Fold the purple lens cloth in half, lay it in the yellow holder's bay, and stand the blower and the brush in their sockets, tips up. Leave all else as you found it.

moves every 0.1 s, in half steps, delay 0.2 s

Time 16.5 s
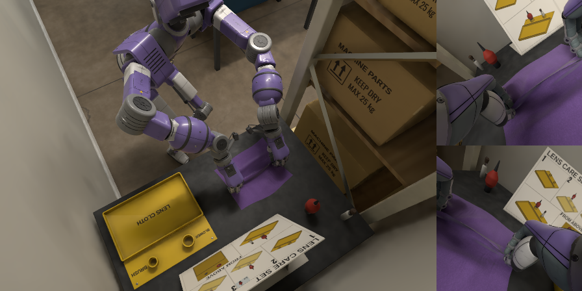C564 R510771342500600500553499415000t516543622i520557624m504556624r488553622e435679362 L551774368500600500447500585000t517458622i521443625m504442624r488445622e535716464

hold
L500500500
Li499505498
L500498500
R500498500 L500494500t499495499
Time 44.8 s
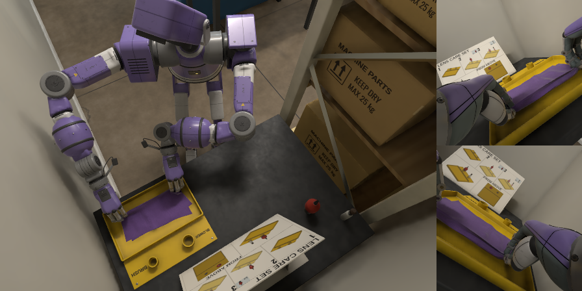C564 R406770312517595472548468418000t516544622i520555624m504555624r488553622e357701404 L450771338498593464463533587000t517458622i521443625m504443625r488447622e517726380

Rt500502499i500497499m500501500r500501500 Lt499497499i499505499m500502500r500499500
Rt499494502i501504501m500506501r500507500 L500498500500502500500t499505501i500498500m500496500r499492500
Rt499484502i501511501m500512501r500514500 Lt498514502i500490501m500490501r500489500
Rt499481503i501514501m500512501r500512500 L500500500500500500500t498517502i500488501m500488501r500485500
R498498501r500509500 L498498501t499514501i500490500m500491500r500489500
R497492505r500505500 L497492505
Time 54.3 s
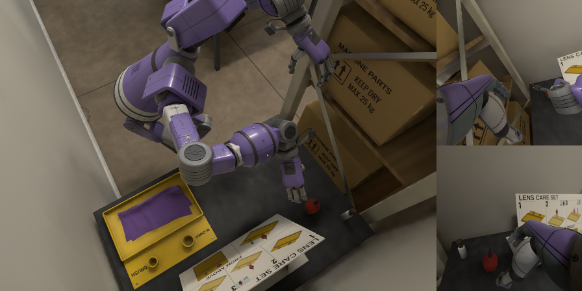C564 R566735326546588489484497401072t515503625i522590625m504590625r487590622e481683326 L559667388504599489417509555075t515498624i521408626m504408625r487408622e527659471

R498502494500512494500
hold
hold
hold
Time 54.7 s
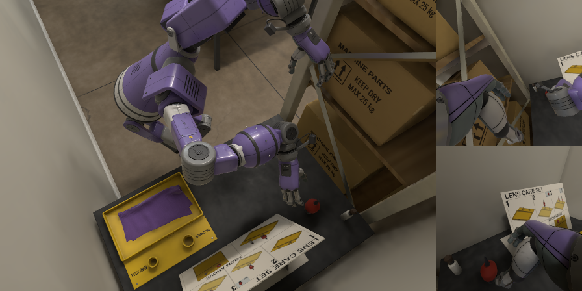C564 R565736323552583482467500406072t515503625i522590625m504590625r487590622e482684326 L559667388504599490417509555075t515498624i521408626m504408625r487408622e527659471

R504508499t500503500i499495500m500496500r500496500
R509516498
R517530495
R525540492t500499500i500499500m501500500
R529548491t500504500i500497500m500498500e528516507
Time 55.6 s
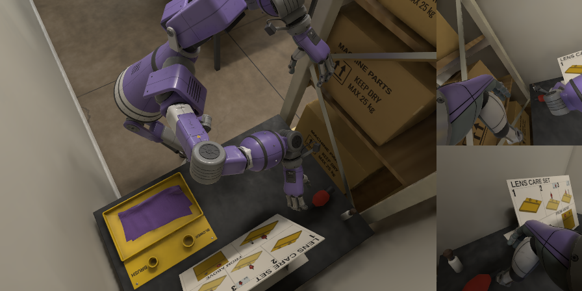C564 R572747321552584482467500406062t515508625i521584625m504585625r488587622e489687328 L559667388504599490417509555075t515498624i521408626m504408625r487408622e527659471

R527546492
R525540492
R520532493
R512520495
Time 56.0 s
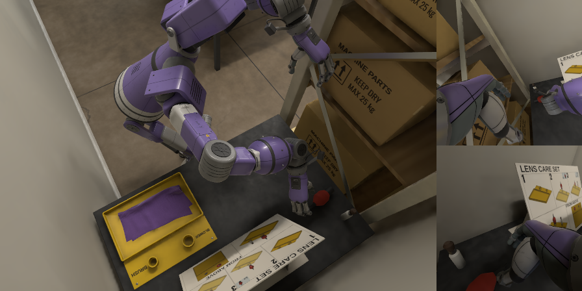C564 R578757319552584481467500406063t515508624i521586625m504586625r488587622e496690331 L559667388504599490417509555075t515498624i521408626m504408625r487408622e527659471

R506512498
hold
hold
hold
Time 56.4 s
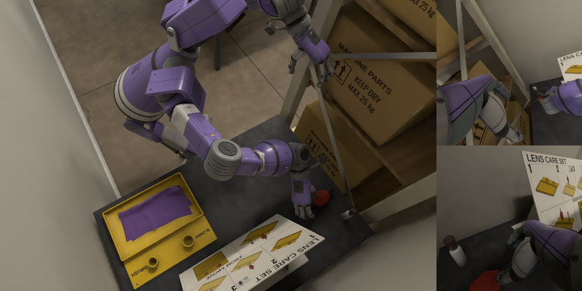C564 R581762317552583482467500406063t515508624i521586625m504586625r488587622e499693333 L559667388504599490417509555075t515498624i521408626m504408625r487408622e527659471

R496492501t500495500i500505500m500504500r500504500
R490484504
R483470507t500496500
R475460508i500501500
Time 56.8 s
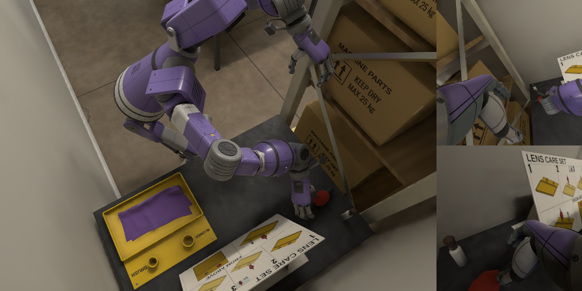C564 R580761318552583481467500406067t515506624i521588625m504588625r487588622e499692333 L559667388504599490417509555075t515498624i521408626m504408625r487408622e527659471

R471452509
R471452509500498500500
R480458510501490502500
R494468508501480502500
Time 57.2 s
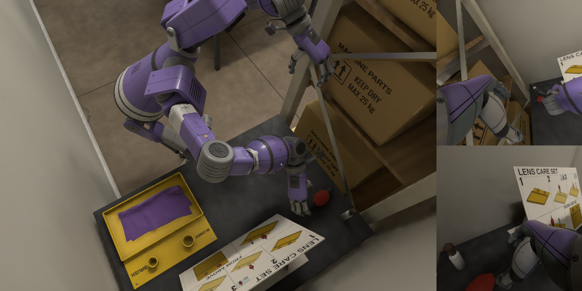C564 R575752320552583482467500406072t515503624i521590625m504590625r487590622e493689330 L559667388504599489417509555075t515498624i521408626m504408625r487408622e527659471

R511482504500466503500
R527492500500452503500
R531498499500446503500
R533502498500444503500
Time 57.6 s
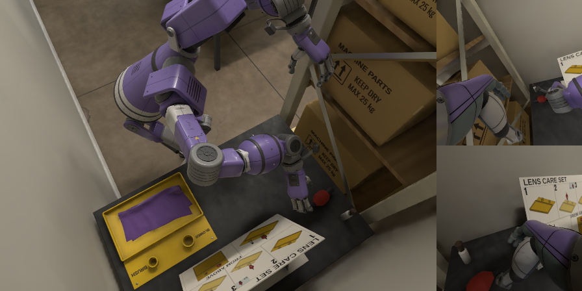C564 R575747321553584492485500401072t515503624i521590625m504590625r487590622e486687327 L559667388504599489417509555075t515498624i521408626m504408625r487408622e527659471

R529504496500444503500
R527506495500446503500
R523508496500450503500
R521514497500454503500
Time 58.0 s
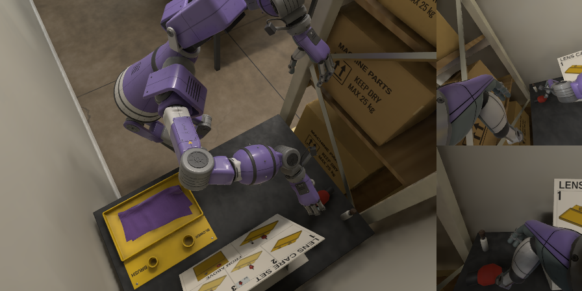C564 R582747322550586513525500403072t515503624i521590625m504590625r487590622e480690324 L559667388504599489417509555075t515498624i521408626m504408625r487408622e527659471

R519516497498458501500
R517514498498464501500
R513510499500472500500
R510506499500482500500
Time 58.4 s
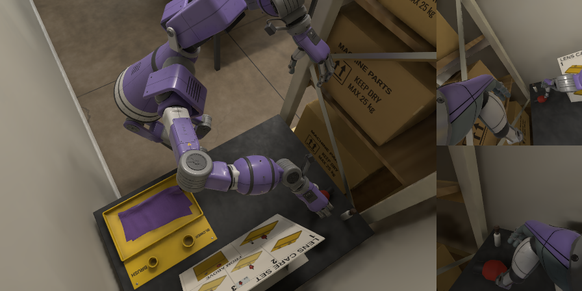C564 R586750322541587527555500416072t515503624i521590625m504590625r487590622e478691323 L559667388504599489417509555075t515498624i521408626m504408625r487408622e527659471

hold
R502500499500498500500
hold
hold
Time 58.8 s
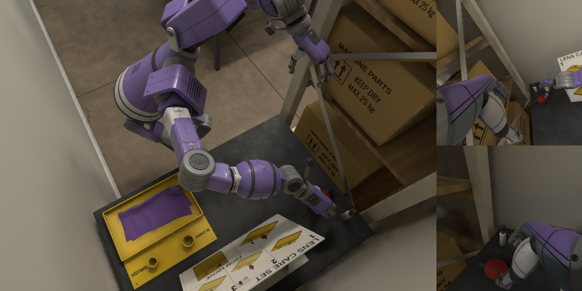C564 R587751322538587532564501423072t515503624i521590625m504590625r487590622e480692324 L559667388504599489417509555075t515498624i521408626m504408625r487408622e527659471

R501510502t500503500i500497500m500497500r500498500
R501522504t500504500i500498500m500499500r500496500
R507538508497500500500t500508500i500495500m500498500
R513550512t500501500i500499500
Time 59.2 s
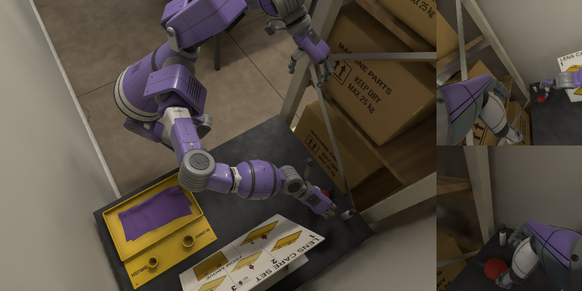C564 R587753322538587532564501423070t515504624i521589625m504589625r488590622e480692324 L559667388504599489417509555075t515498624i521408626m504408625r487408622e527659471

R518556514t500505500i500496500m500497500
R518554514t500499500i500499500m500498500
R515546514
R512538511i500501500
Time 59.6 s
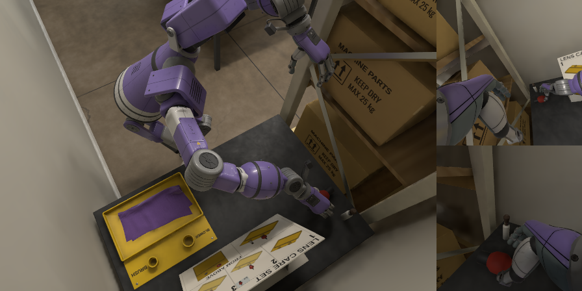C564 R590763324538587531564500423062t515509624i521585625m504587625r488587622e485694325 L559667388504599490417509555075t515498624i521408626m504408625r487408622e527659471

R508526506
R504516505
hold
hold
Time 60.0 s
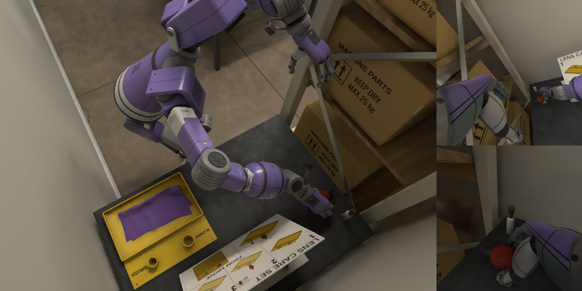C564 R592770326538587531564500423063t515508624i521586625m504586625r488587622e490697327 L559667388504599490417509555075t515498624i521408626m504408625r487408622e527659471

hold
Rt500505500i500495500m500495500r500496500
R502500499500502500500
Rt500505500i500495500m500495500r500495500
R500500500500500500500t500504500i500495500m500495500r500495500
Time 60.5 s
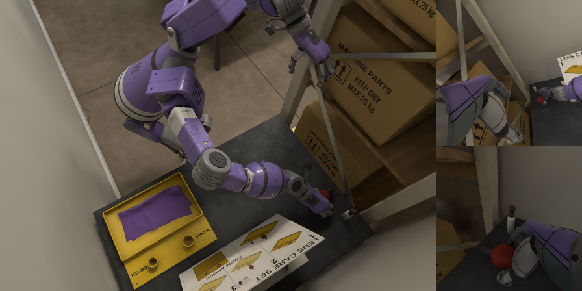C564 R592771326538587531564500423059t515510624i521584625m504584625r488585622e491697327 L559667388504599490417509555075t515498624i521408626m504408625r487408622e527659471

Rt500504500i500495500m500495500r500495500
Rt500504500i500495500m500495500r500495500
Rt500504500i500495500m500495500r500495500
Rt500499500i500501500m500495500r500494500
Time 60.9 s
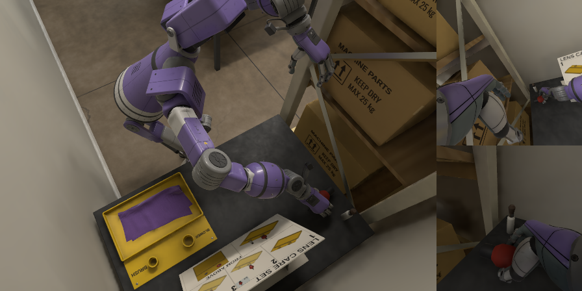C564 R593771326538587531564500423048t515515624i521578625m504578625r488579622e491697327 L559667388504599489417509555075t515498624i521408626m504408625r487408622e527659471

Rt500499500i500499500m500499500r500494499
Rt500505499i500498499
Rt500511499i500494499m500499499
Rt501513498i500493499m500497498
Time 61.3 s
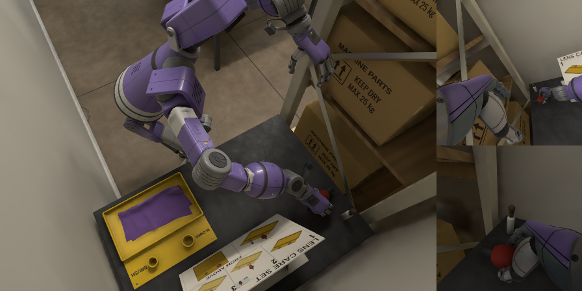C564 R593771326538587531564499423047t515514624i521577625m504575626r488572622e491697327 L559667388504599490417509555075t515498624i521408626m504408625r487408622e527659471

Rt501511499m500496499
R500498500i499492499m500494499r500499500
R500488500
R500476500
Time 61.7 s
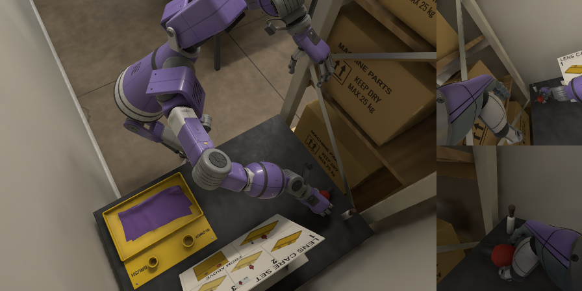C564 R592771326538587531564500423042t515518624i521576625m504575625r488571621e491697327 L559667388504599489417509555075t515498624i521408626m504408625r487408622e527659471

R497460500t501511498m500496499
R491450502498500501500e479486492
R471450504495498507500
R449458505492498512500
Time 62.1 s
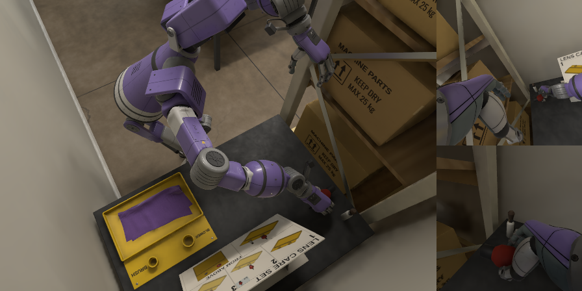C564 R592765326538587531564499423041t515518624i520574625m504573625r488570621e489695327 L559667388504599489417509555075t515498624i521408626m504408625r487408622e527659471

R419472508485498519500
R402484509480498523500
R389490507478498527500
R388492500477496528500
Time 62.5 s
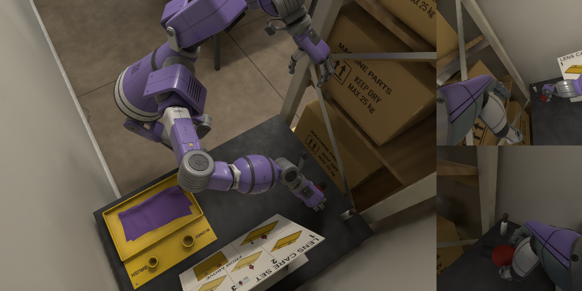C564 R579757327529593523564499424040t515519624i520574625m503573625r488570621e479692323 L559667388503599489417509555075t515498624i521408626m504408625r487408622e527659471

R389494491477496528500
R388496484475498530500
R391496479475498530500
R391498470474498531500
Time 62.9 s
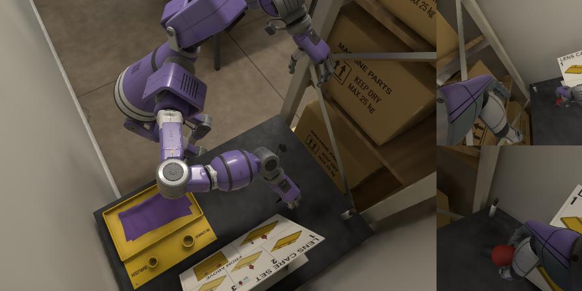C564 R555756326510599508566499425040t515519624i520574625m503573625r488570621e463697319 L559667388503599489417509555075t515498624i521408626m504408625r487408622e527659471

R393500463472496532500t500509499
R396500461472496532500
R398500457472498532500e444554512
R398500451472498532500e446550518
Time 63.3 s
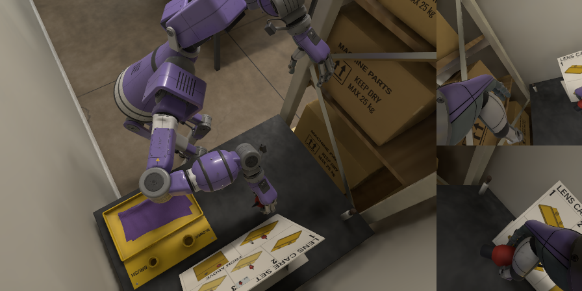C564 R532755319489599489568499427040t515519624i520574625m503573625r488570621e449711319 L559667388503599489417509555075t515498624i521408626m504408625r487408622e527659471

R400502450470498532500e443542520
R400502447470498532500
R401502446470498532500
R401500446470498532500
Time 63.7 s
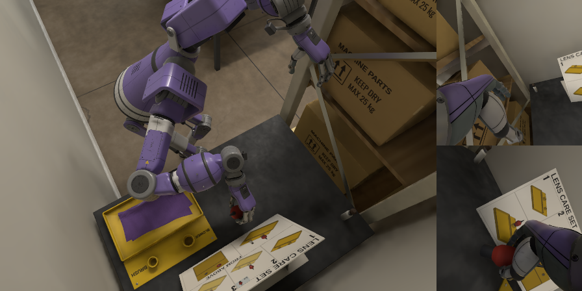C564 R510755309469590469569499428040t515519624i520574625m503573625r488570621e437723323 L559667388504599489417509555075t515498624i521408626m504408625r487408622e527659471

R398500448468498533500
R400498450470498532500e422500539
R402498456470498529500e422488542
R408498459471498528500
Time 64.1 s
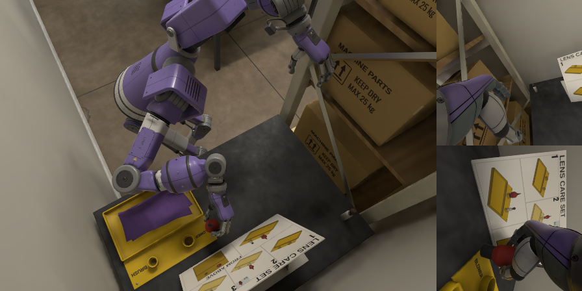C564 R488754297451572451571500429040t515519624i520574625m503573625r488570621e422728330 L559667388504599489417509555075t515498624i521408626m504408625r487408622e527659471

R430498471477498523500
R456498483486498515500
R479500492492498507500
R495500497497500503500
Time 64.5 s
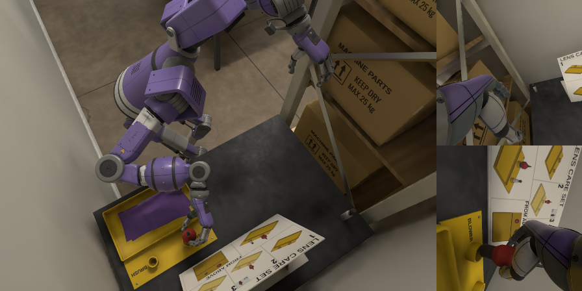C564 R470753289440552438572500431040t515519624i520574625m503573625r488570621e408726338 L559667388504599489417509555075t515498624i521408626m504408625r487408622e527659471

R500500500
hold
hold
R500500500502500499500
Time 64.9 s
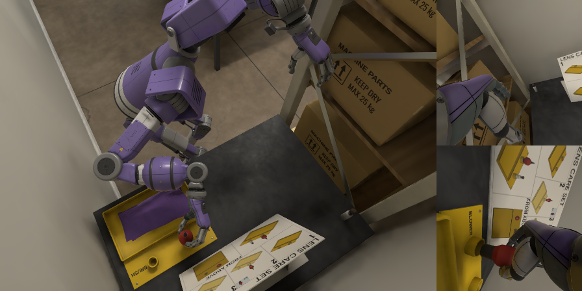C564 R469753288439549437572500431040t515519624i520574625m503573625r488570621e406725340 L559667388504599490417509555075t515498624i521408626m504408625r487408622e527659471

R500500500503500497500
R500502500505500496500
R501504502505500496500
R501506502505500496500t499509498i501494499
R501510502
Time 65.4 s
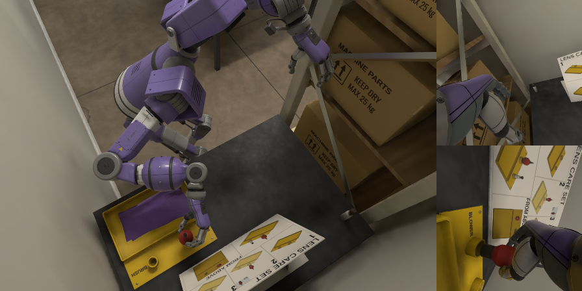C564 R469753288441552438572500431040t515519624i520574625m503573625r488570621e405726340 L559667388504599490417509555075t515498624i521408626m504408625r487408622e527659471

R500516500
R500522500
R498524501
R498526501503500500500
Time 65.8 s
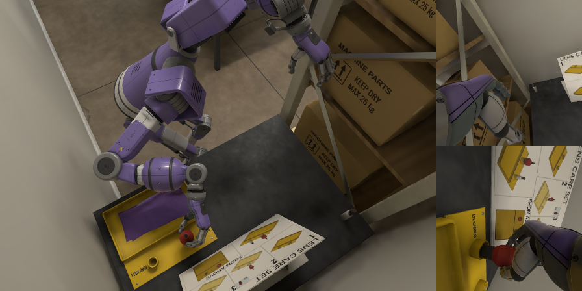C564 R469756289441553439572501431040t514519624i522574625m503573625r488570621e405727341 L559667388504599490417509555075t515498624i521408626m504408625r487408622e527659471

R500522500
R500514500
Rt501509499m501497500
R500502500500500500500
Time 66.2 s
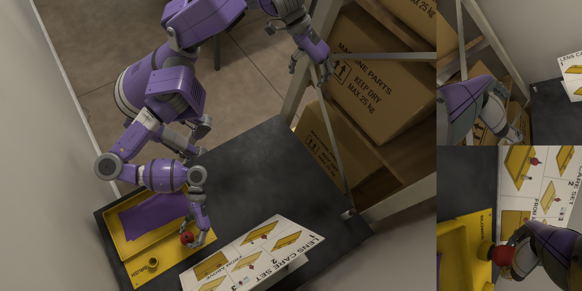C564 R469761289441554440572501431039t514519624i522574625m503573625r488570621e405728341 L559667388504599490417509555075t515498624i521408626m504408625r487408622e527659471

R500502500
hold
Rt502507499i499495499m500498499
Rt501502500i500498500m500499500
R500502500500500500500t500499500i500501500m500501500r500501500
Rt500499500i501502500m500502500r500502500
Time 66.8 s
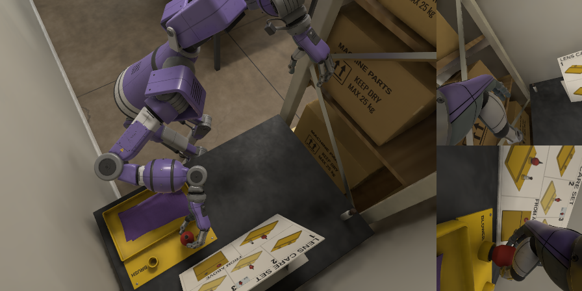C564 R469761289441554439572501431040t514519624i521574625m504573625r488570621e405728341 L559667388504599489417509555075t515498624i521408626m504408625r487408622e527659471

Rt500498500i500502500m500502500r500503500
Rt500498500i500503500m500503500r500503500
Rt500495500i500506500m500507500r500507500
R501500502t501490500i500511500m500511500r500514500
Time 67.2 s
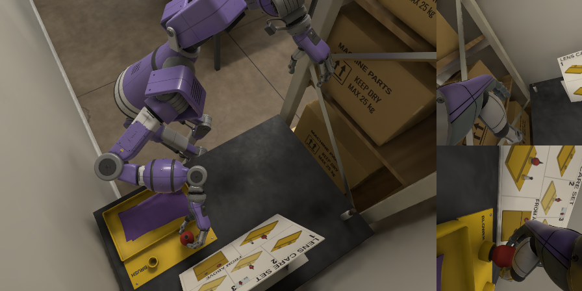C564 R469761289441554439572501431044t514517624i522576625m504575625r488572621e405728341 L559667388504599489417509555075t515498624i521408626m504408625r487408622e527659471

R504498505t501488500i500512500m500513500r500516501
R511490512r500512500e509492489
R520482520r500506500
R528474529
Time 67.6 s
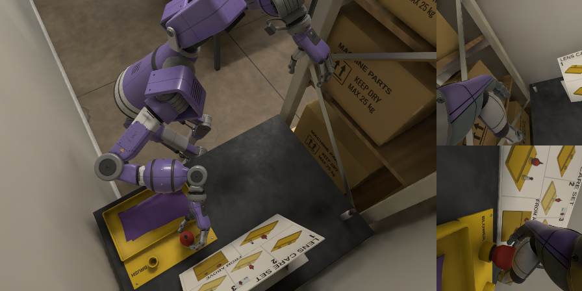C564 R469761289441554439572501431063t514508624i521586625m504586625r488585622e406728341 L559667388504599489417509555075t515498624i521408626m504408625r487408622e527659471

R536468535
R543466534502500499500
R553468530506502495500
R572474519514504488500
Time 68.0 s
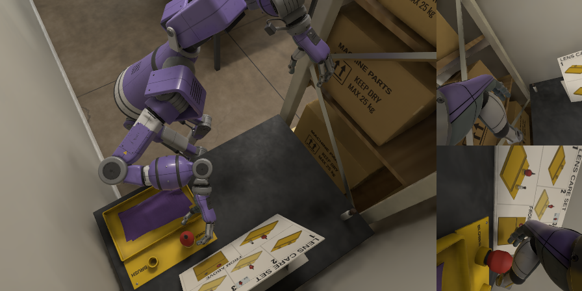C564 R475756295441554439572501431072t514503624i521590625m504591625r487590622e411727336 L559667388504599490417509555075t515498624i521408626m504408625r487408622e527659471

R594478510520506483500e595482448
R611478509526508475500e604464449
R615476513529510469500e599450458
R614472527531510465500
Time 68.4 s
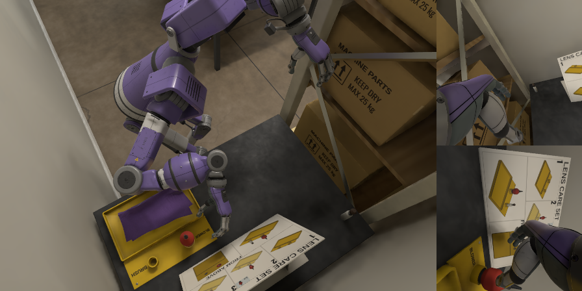C564 R490750299445563446571501429072t514503624i521590625m504591625r488591622e427725327 L559667388504599490417509555075t515498624i521408626m504408625r487408622e527659471

R614468538531510462500
R609468548531510462500
R604468552531510462500
R609468554531510459500
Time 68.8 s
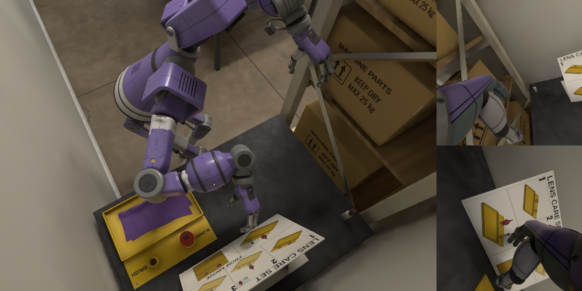C564 R515745305459585466565500424072t514503624i521590625m504591625r488591622e447712319 L559667388504599490417509555075t515498624i521408626m504408625r487408622e527659471

R606474548529510461500
R611478541531510459500e553452509
R613486528528510459500
R620496512527510461500
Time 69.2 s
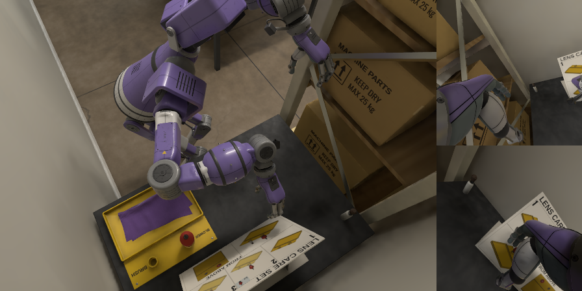C564 R539739317483598488559500419072t514503624i521590625m504591625r488591622e460696319 L559667388504599490417509555075t515498624i521408626m504408625r487408622e527659471

R622502496522508462500
R616510480519506467500
R615516468518506469500
R612522458515506471500
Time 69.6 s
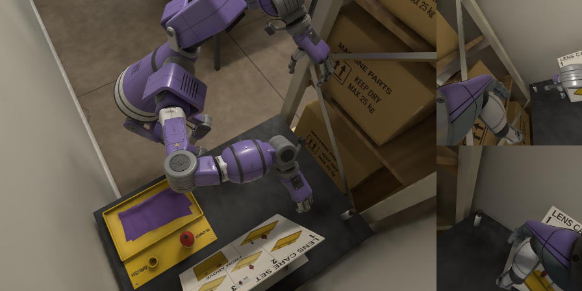C564 R564737321509599507553501415072t514503624i521590625m504591625r488591622e472688322 L559667388504599490417509555075t515498624i521408626m504408625r487408622e527659471

R604526451512506474500e567520521
R595528448511506477500
R584528447508506479500
R562520459505504485500
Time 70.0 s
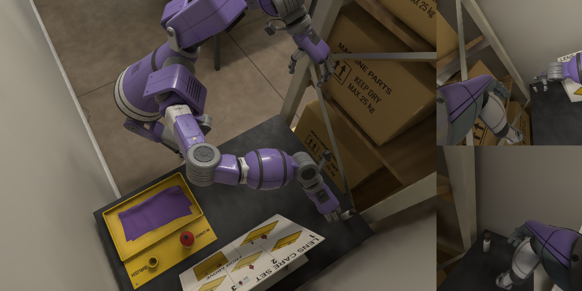C564 R589740314529594517549501413072t514503624i521590625m504591625r488591622e487688327 L559667388504599490417509555075t515498624i521408626m504408625r487408622e527659471

R541516471502502490500
R520510483500500494500
hold
hold
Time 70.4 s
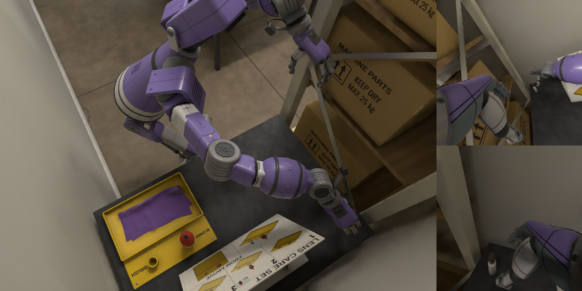C564 R603744306539589522546501411072t514503624i521590625m504591625r488591622e499693333 L560667388504599490417509555075t515498624i521408626m504408625r487408622e527659471

hold
hold
R499502498
R499502498
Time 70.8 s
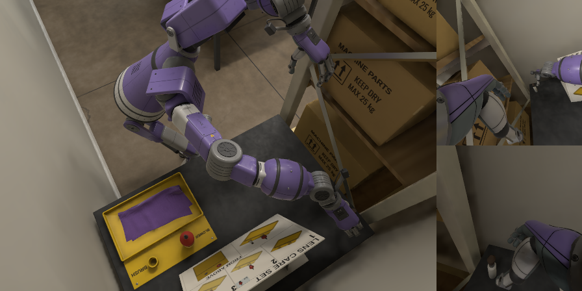C564 R604745305541589522547500412072t514503624i521590625m504591625r488591622e500694333 L559667388504599489417509555075t515498624i521408626m504408625r487408622e527659471

R499502498
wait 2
R504510502t501505500i500496500m500497500r500497500
R510520505t501511500i500490500m500492500r500492500
R516536510t500514500i500487500m500488500r500488500
R523548511t500513500i500487500m500488500r500488500
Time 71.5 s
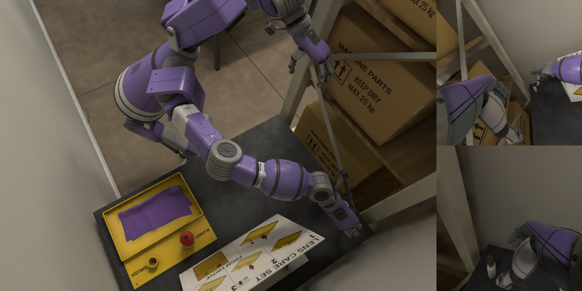C564 R604746305540589522547500411071t515504624i521589625m504590625r488590622e500694333 L559667388504599489417509555075t515498624i521408626m504408625r487408622e527659471

R528556513t500504500i500495500m500493500r500495500
R528556513t500502500i500496500m500495499r500495500
R525552513t500502500m500496500
R519542510t500501500i500499500m500499500r500497500
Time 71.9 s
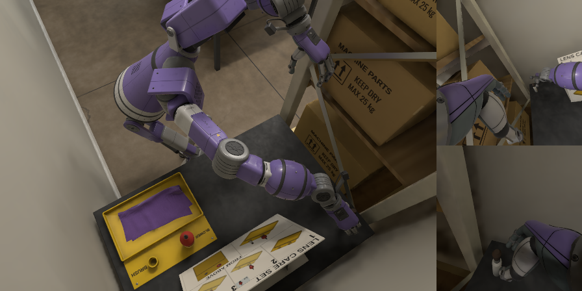C564 R609755307540589522547500412043t515518624i521575625m504577625r488577622e505699337 L559667388504599490417509555075t515498624i521408626m504408625r487408622e527659471

R512528508t500506500i499497500m500498500
R507516505t500499500i499500500m500499500r500499500
Rt500504500i500498500m500498500
Rt500499500i500501500m500499500
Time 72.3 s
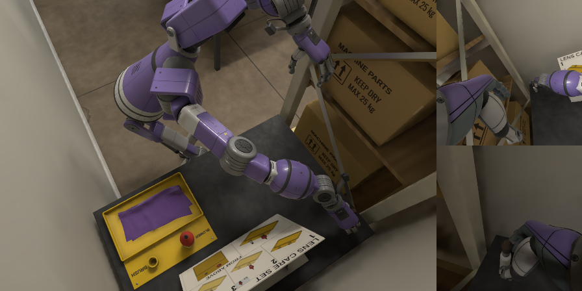C564 R613764309540589522547501412040t515519624i521573625m504574625r488574622e511704341 L559667388504599490417509555075t515498624i521408626m504408625r487408622e527659471

hold
Rm500501500
hold
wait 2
R501498502
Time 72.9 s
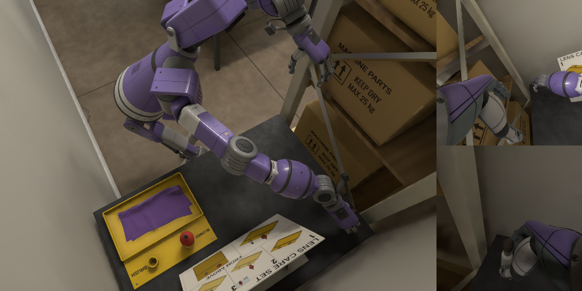C564 R613765310540589522547500412038t515520624i521573625m504574625r488574622e511705342 L559667388504599490417509555075t515498624i521408626m504408625r487408622e527659471

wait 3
Rt500504500i500496500m500495500r500495500
R500500500500502500500
Rt500504500i500496500m500495500r500495500
R500500500500500500500t500504500i500496500m500495500r500495500
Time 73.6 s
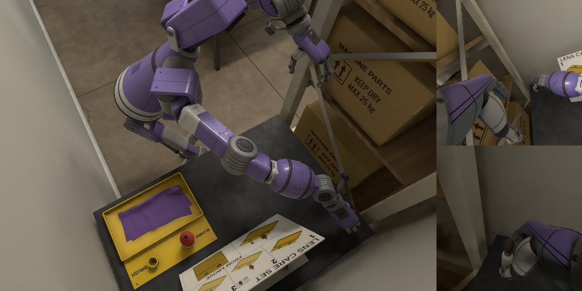C564 R613764310540589522547500411037t515521624i521573625m504573625r488573622e511705342 L559667388504599489417509555075t515498624i521408626m504408625r487408622e527659471

Ri500496500m500495500r500495500
Rt500503500i500496500m500495500r500495500
Rt500504500i500496500m500495500r500495500
Rt500504500i500496500m500495500r500495500
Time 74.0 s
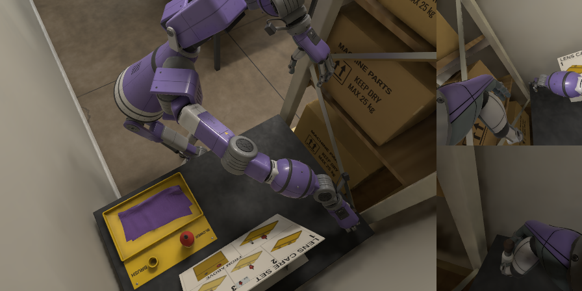C564 R613764310541589521546500411026t515526624i521567625m504566625r488566622e511705342 L559667388504599489417509555075t515498624i521408626m504408625r487408622e527659471

Rt500504500i500496500m500495500r500495500
Rt499500500i501500500m500499500r500496500
Rt500505499i500498499m500499499
Rt501510497i500496498m500498498
